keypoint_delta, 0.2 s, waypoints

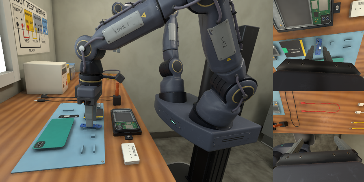R -122 15 942, 0 100 0, -32 0 95, 110. L -130 232 439, 0 100 0, 2 0 -100, 31. Camera 1085, 2 27 96, 100 -7 0

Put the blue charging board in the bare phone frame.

L499511501500499498500500498
